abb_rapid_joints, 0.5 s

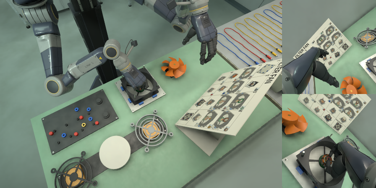R joints 17 50 -72 106 26 -87 51, 443 41 35, -3 8 -100, 94 35 0, 6, tips 18 32 106, 18 61 108, 7 45 63, -10 42 56, -22 42 51. L joints 34 71 -32 98 42 -115 23, 526 244 241, 0 0 -100, -100 0 0, 96, tips 15 12 123, 21 -106 124, 4 -106 125, -13 -107 122, -28 -104 102. Torso joints 550. Base. Camera 785 -153 680, -40 24 -88, 51 86 0
T_ROB_R: MoveAbsJ [16.8,49.9,-71.9,106.5,26.1,-87.4,50.8], vmax, fine, tool0;
T_ROB_R: g_MoveTo 6.2;
T_ROB_R: Set_thumb [18.0,31.8,106.5];
T_ROB_R: Set_index [18.0,60.9,108.0];
T_ROB_R: Set_middle [6.6,45.0,62.8];
T_ROB_R: Set_ring [-10.5,42.5,55.9];
T_ROB_R: Set_little [-22.1,42.1,51.0];
T_ROB_L: MoveAbsJ [33.9,71.4,-31.7,97.9,41.7,-115.4,23.2], vmax, fine, tool0;
T_ROB_L: g_MoveTo 96.0;
T_ROB_L: Set_thumb [15.1,12.0,123.1];
T_ROB_L: Set_index [21.1,-105.7,124.2];
T_ROB_L: Set_middle [4.0,-106.2,125.3];
T_ROB_L: Set_ring [-12.5,-106.9,121.5];
T_ROB_L: Set_little [-28.1,-104.4,102.2];
Set_torso [549.8];
Set_base [0.0,0.0,0.0];

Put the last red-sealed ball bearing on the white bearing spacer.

T_ROB_R: MoveAbsJ [16.8,49.9,-72.0,106.4,26.0,-87.3,50.8], vmax, fine, tool0;
T_ROB_R: g_MoveTo 10.6;
T_ROB_R: Set_thumb [17.9,28.4,106.4];
T_ROB_R: Set_index [18.0,63.4,108.0];
T_ROB_R: Set_middle [6.6,44.5,63.4];
T_ROB_R: Set_ring [-10.7,42.7,55.8];
T_ROB_R: Set_little [-21.7,42.1,50.8];
